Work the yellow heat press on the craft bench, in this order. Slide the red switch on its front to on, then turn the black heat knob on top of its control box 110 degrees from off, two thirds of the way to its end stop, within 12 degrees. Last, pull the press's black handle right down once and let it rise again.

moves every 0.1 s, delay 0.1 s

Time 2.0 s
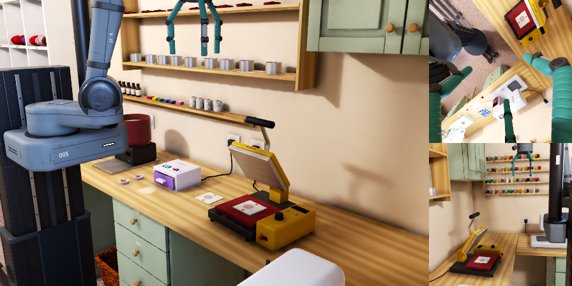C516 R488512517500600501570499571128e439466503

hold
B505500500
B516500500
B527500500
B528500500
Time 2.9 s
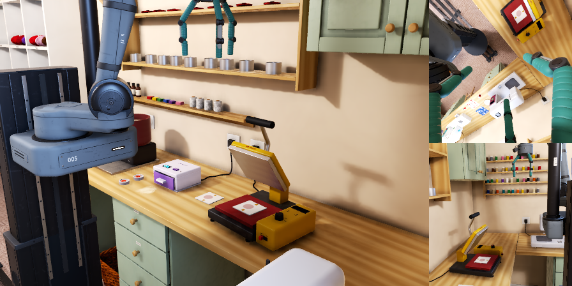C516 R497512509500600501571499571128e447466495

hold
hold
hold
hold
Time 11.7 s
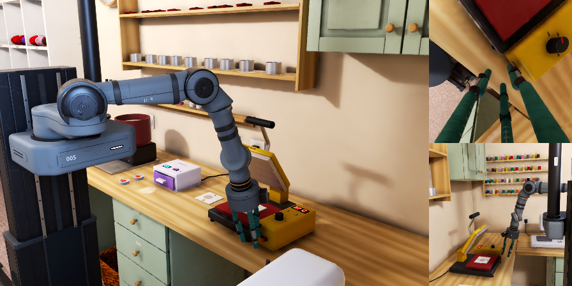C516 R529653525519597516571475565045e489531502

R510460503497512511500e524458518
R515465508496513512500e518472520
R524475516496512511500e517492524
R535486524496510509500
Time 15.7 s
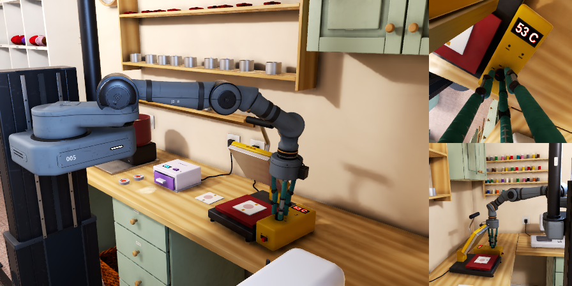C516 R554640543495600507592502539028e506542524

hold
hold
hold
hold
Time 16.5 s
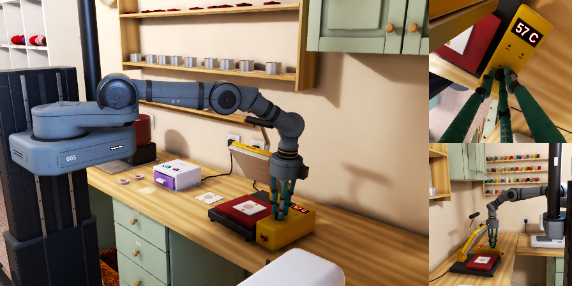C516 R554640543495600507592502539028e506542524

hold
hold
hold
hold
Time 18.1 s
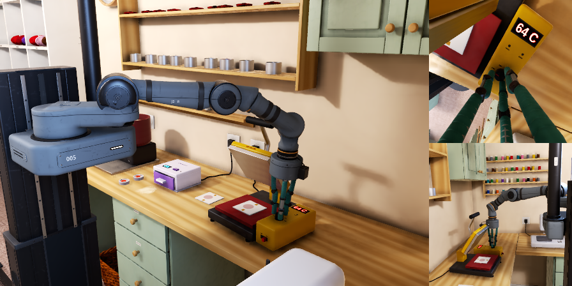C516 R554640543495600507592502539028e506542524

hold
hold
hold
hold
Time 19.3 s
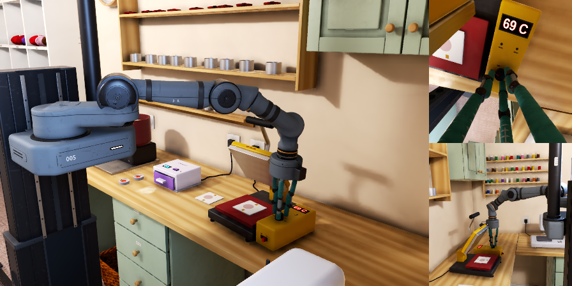C516 R553640542495600507600505505027e506542524

R502500502498554503500
R502500502497555503500
R502500502497555503500
R502500502497554503500
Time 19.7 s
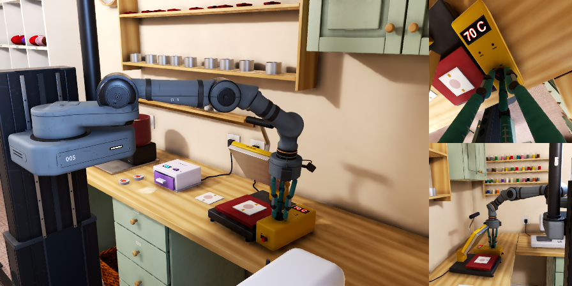C516 R553640542495600507572508431027e506541525

R502500502497551503500
R502500502497546503500
R502500502498528502500
R501500502499511501500
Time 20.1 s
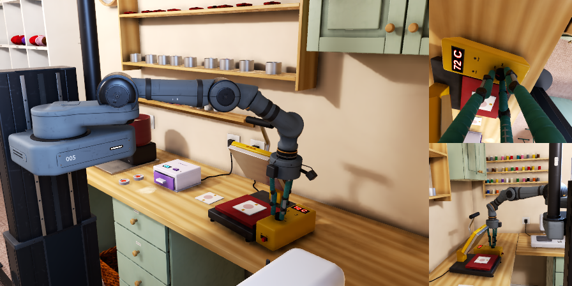C516 R554640542495600506511507401027e506541527

R501500501500502500500
hold
hold
R500500500500500500500
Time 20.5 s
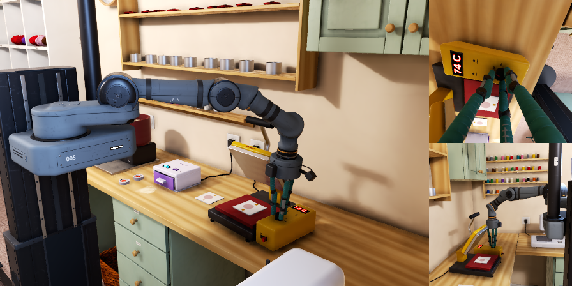C516 R554640542495600506507507400027e506541527

hold
hold
hold
R500500500500500500513
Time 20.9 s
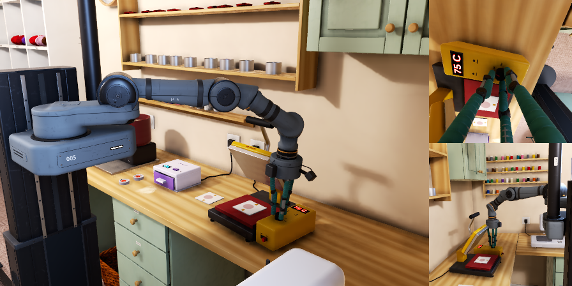C516 R554640542495600506507507400027e506541527

hold
hold
hold
R500500500500500500506
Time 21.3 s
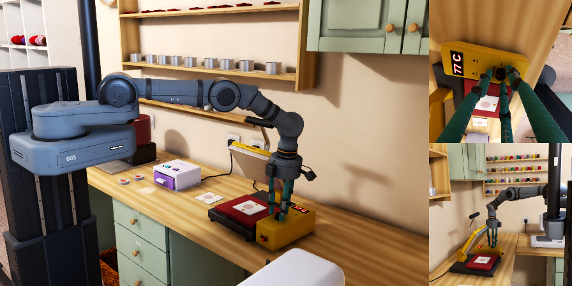C516 R554640543495600506507507400040e506541527

R501494500
R502486500
R501472499501498498500
R500459498502494497500
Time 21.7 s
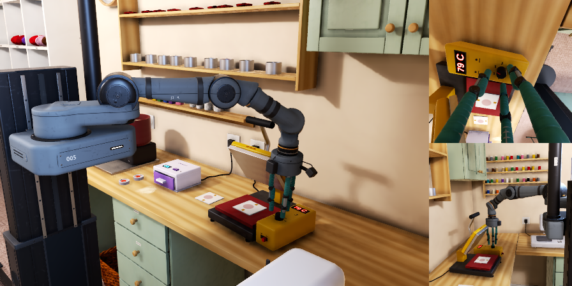C516 R554636543495600506508507401046e506538527

R498450498502490495500
R496449499502487493500
R495448500503485492500
R494448500504484492500
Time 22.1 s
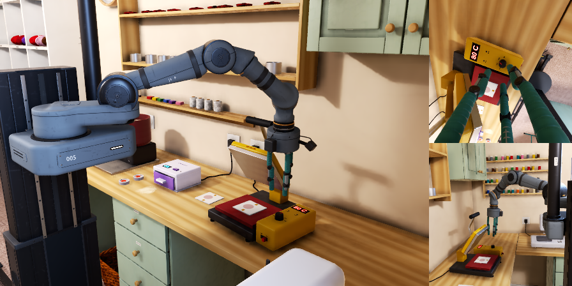C516 R553615542504599510524509403046e502514526

R495448499504484493500
R495448499503484493500
R495449501503484493500
R495451503503485493500
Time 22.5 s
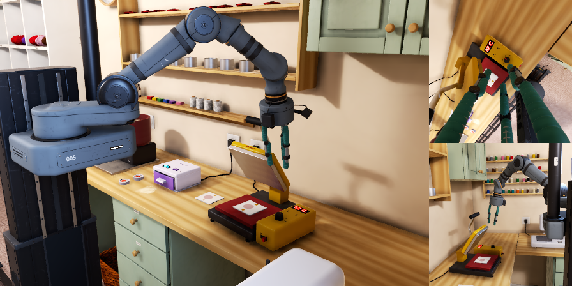C516 R551592542514598517547509412046e492493521

R495454506504484493500
R494458509504484493520
R494463513504484492500
R494468518504485492500
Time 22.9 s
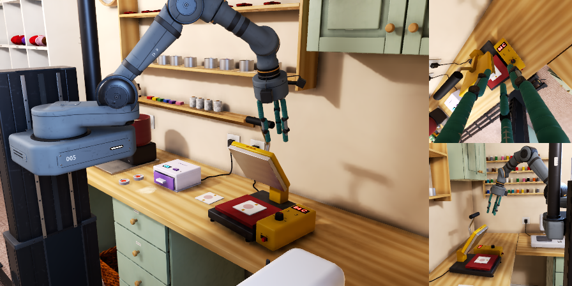C516 R548572545521594526567506426050e481481517

R493474525504485492500
R492480532503484492500
R491489540503484492500
R490497547504485493500
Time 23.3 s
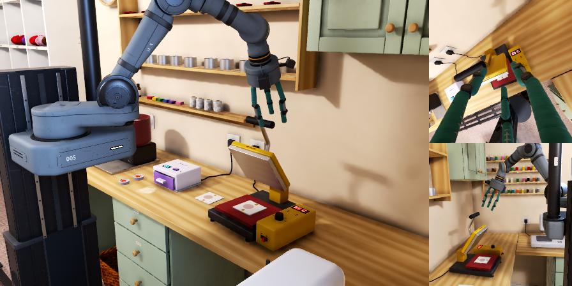C516 R545562556526590536583499444066e473476517

R490502549504486493500
R490504548504486493500
R492504538503489494500
R495502525502493496500
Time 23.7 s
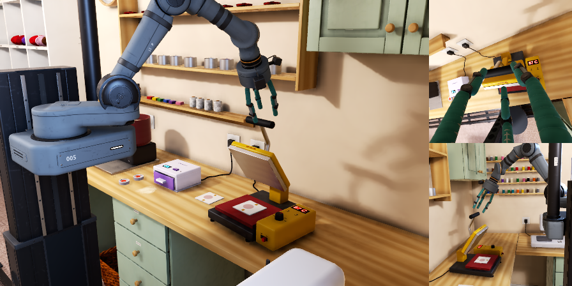C516 R541563577526585546592492463066e472476523

R497501512501497498500
R499500503501499499500
R500500500
hold
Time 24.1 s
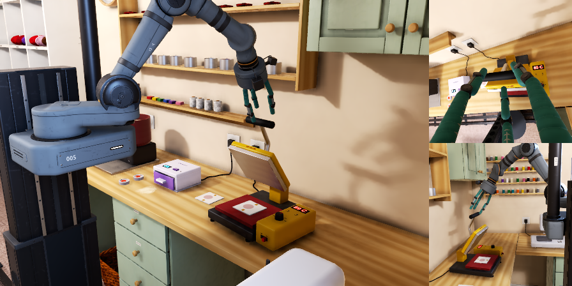C516 R540563582527584548594489467066e471476525

R500501500500500500492
R501504502
R502508504
R503515507
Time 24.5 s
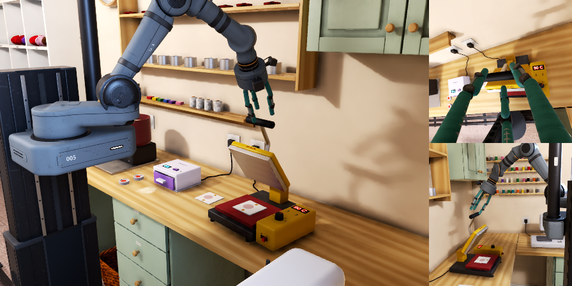C516 R540564582527584548594489467058e472477525

R504521510
R503520510
R503514507
R502506503
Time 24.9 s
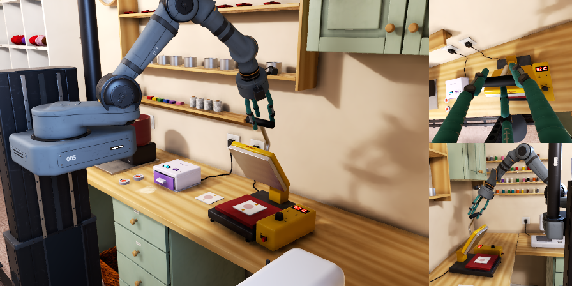C516 R541572586526584548594490467058e476480529

R500502500
hold
R500500500500500500470
hold
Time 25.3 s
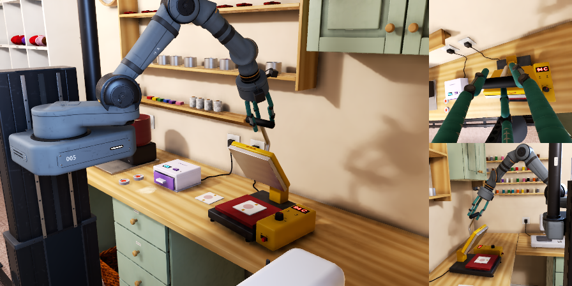C516 R542573586527584548594489467058e477481529

hold
hold
hold
hold
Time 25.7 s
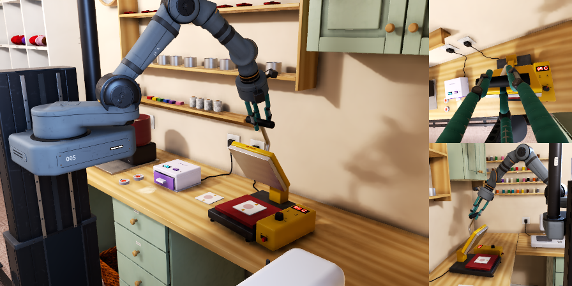C516 R541574586526584548594490467039e477481529

hold
hold
R502498501
R498500498501500499500
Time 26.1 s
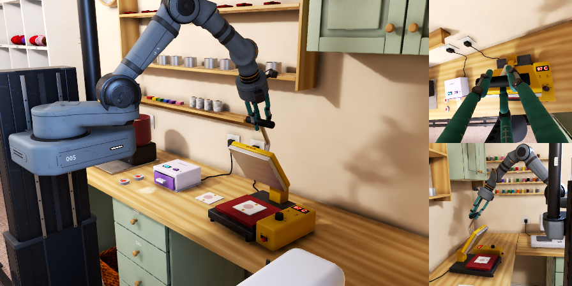C516 R541574586526584548594490467038e477481529

R492503493502500498500
R483509487503500497500
R476515481503500497500
R472519479502500498500
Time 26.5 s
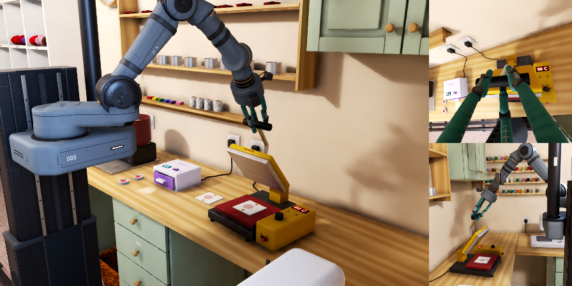C516 R537576583531581551593486466038e475479525

R473522479502499499500
R474524480502499499500e493512473
R474526480502499499500e492516476
R474531480502499499500e491521480
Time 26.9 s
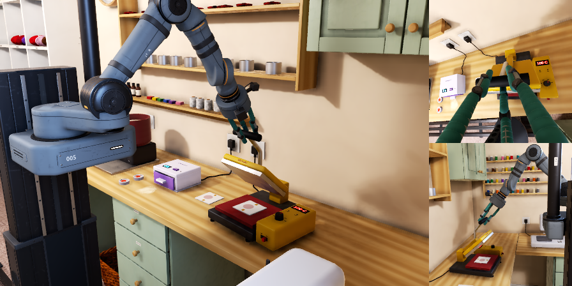C516 R528583575535577554592482465038e471481514

R475533481502500498500
R474538480502500498500
R474543481503499498500
R476546482503499498500
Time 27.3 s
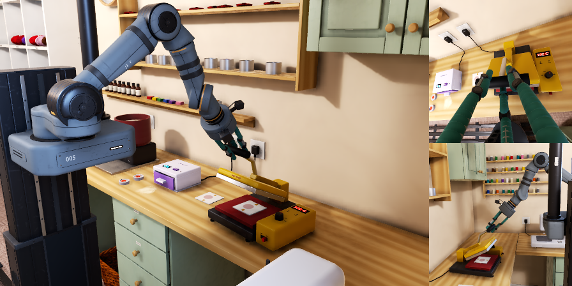C516 R518596566540571558591478464038e465492506

R479546485502500498500
R483542488502500498500
R487537492502500499500
R490530494501500500500
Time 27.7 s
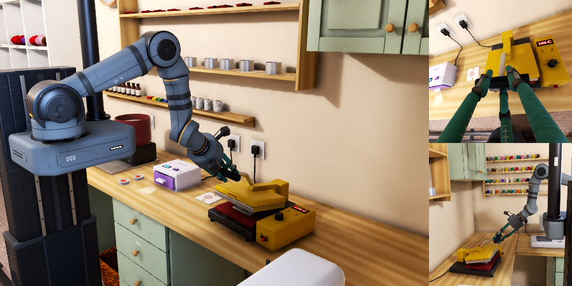C516 R511614560545564563589474463038e465508505

R492524496500500501500
R494519498500500501500
R495514498
R496509499
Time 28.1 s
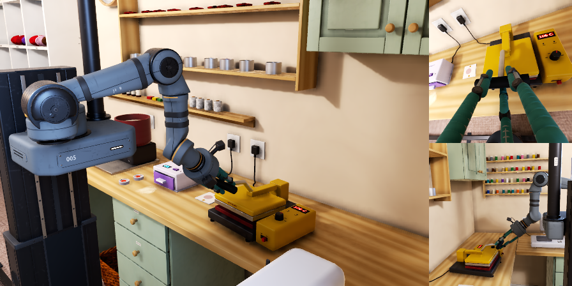C516 R509622559547561564588472462038e466519505

R497506500499499502500
hold
hold
hold
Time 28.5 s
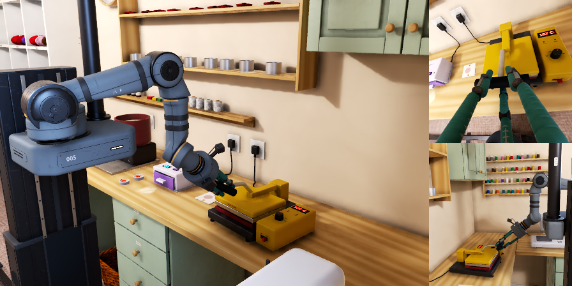C516 R508624558546561564588472463038e466521505

R497504500
R497506500500500501500
R497506500
hold
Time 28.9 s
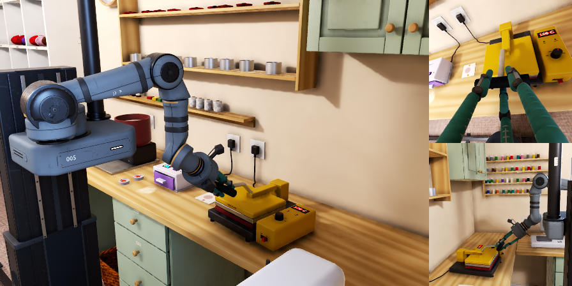C516 R508625558547561564588472462037e466522505

R497504500
hold
R497503500
R499496501498500503500
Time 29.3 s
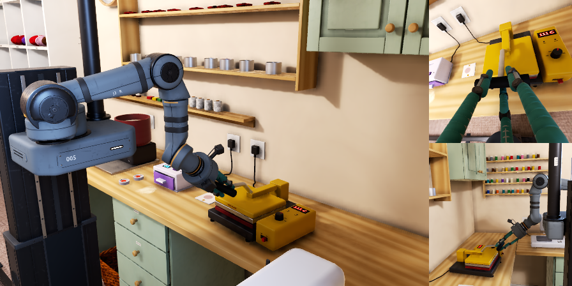C516 R508624558547561564588472462037e466522505

R501487503498500504510
R504475506497500504507
R508464508497500504500
R514457511496500505500
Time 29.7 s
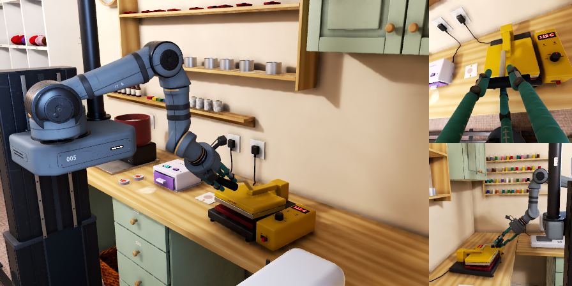C516 R509617560544565562590474464045e466514506

R519455514496500506500
R523455518496500506500
R525457520496500505500
R525463521496501504500
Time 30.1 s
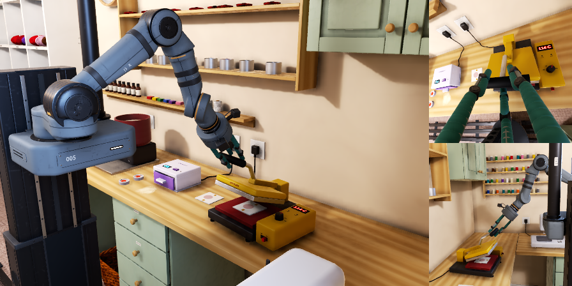C516 R517598566537573558592481466045e466495506

R524469520497501503500
R524472519497500503500e511481516
R524475518497500503500e510484519
R524478518497501503500e509487523
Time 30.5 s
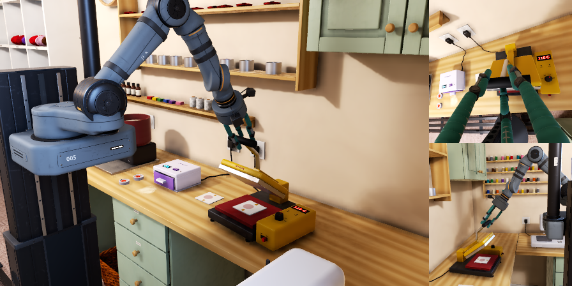C516 R526585574532578554593485467045e471484512

R523481519497501503500e507490526
R523481520497501503500
R522484518497501502521
R519488514497501502500
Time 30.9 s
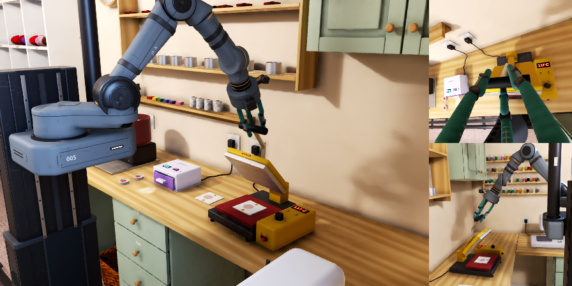C516 R536577582528582550594488467045e474479522

R514489509498501502540
R508486502499500501540
R500480494500500500540
R492469485500500499540
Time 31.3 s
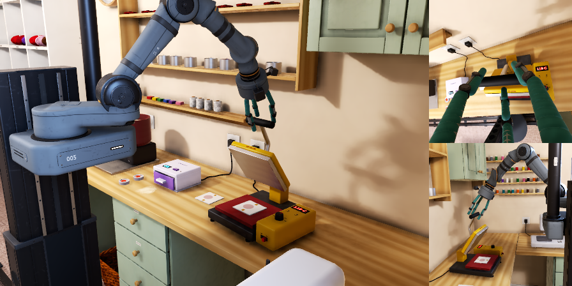C516 R541571585526584548594490467075e476480528

R484465477500500499540
R475471471500500500540
R467480468
R463487468
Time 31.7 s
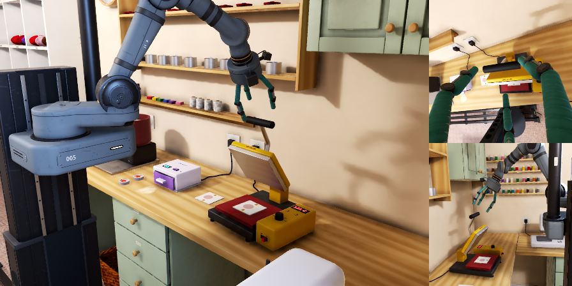C516 R533558574527583548594489467110e466473520

R466492472
R474496480
R484498489
R494500496
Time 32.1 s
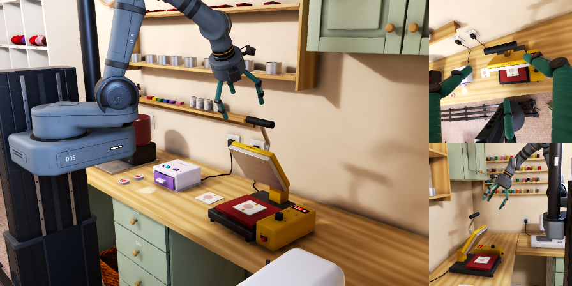C516 R520554564528583548593489466128e452467510

hold
R500501500
hold
hold
